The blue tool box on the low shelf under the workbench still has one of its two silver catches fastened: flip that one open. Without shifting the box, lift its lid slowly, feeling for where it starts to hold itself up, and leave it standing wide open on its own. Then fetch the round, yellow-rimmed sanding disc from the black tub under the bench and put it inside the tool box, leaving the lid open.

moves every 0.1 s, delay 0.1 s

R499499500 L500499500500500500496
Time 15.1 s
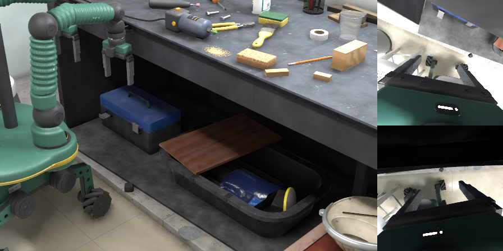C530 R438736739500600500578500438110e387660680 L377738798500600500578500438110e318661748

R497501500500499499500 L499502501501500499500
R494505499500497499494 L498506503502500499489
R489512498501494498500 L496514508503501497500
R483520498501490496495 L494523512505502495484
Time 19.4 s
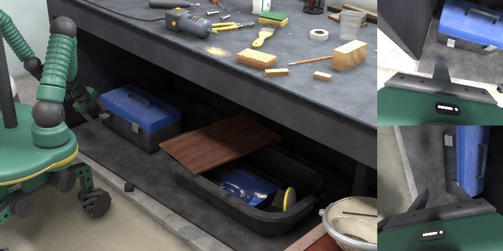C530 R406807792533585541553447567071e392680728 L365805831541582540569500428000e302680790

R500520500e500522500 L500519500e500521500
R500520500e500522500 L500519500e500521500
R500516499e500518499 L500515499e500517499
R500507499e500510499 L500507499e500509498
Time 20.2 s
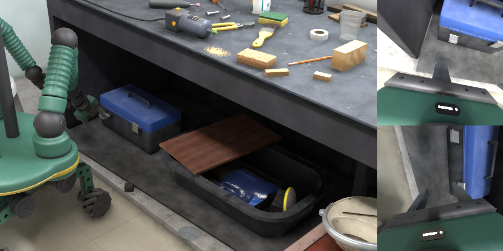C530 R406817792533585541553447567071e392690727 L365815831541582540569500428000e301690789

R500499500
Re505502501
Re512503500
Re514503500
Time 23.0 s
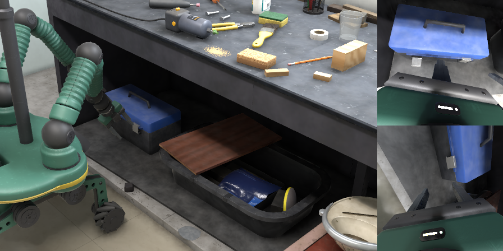C530 R435821786540585535563447557071e416699715 L416809831547582532556500417000e342691782

R498506536 L527498527
R498504529 L525504524
R498502521 L521507520
R499500513 L517507516
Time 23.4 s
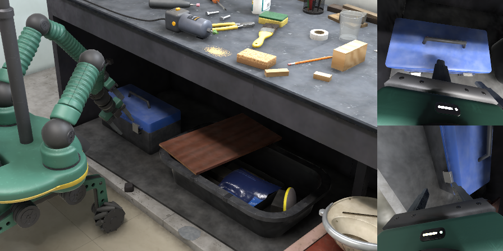C530 R434824800540585535563447557071e416709722 L428810842547582531556500417000e354696784

R499499506 L512504511
L507502507
R500498500 L503500503
hold
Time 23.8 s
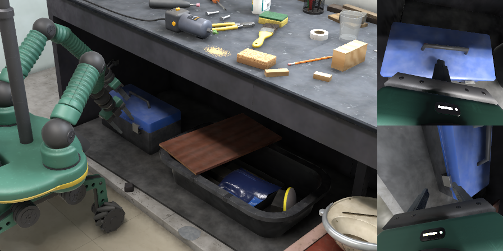C530 R434825803540585535563447557071e416712724 L433812846547582532556500417000e359701786

hold
hold
Re508504499
R500499500e519508497
Re526512496
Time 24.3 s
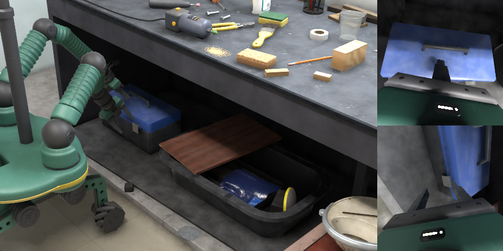C530 R434825803540585535563447557071e417712723 L432812846547582532556500417000e359702786

Re527514495
Re527517495
Re526519495
Re522518495
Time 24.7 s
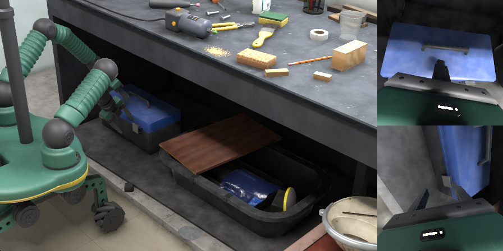C530 R434825803540585535563447557071e431720721 L432812846547582532556500417000e359702786

R501499501 L500500500
R502501501 L500503500
R503503503 L500506499
R505505504 L499509499
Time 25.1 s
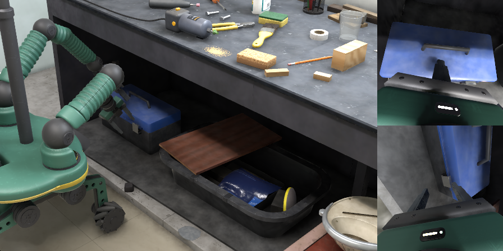C530 R435826803540585535563447557071e433723720 L432814847547582532556500417000e359702786

R506506506 L499511499
R506507506 L500511500
R505507505 L500510500
R505506505 L500507500
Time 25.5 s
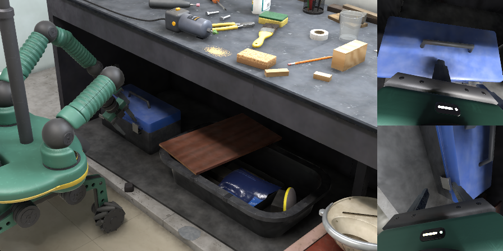C530 R438829806540585535563447557071e433727722 L432818847548582532556500417000e359706789

R504508504 L499509500500500500500
R502508502 L500510500
R501508501 L500511500
R501508500
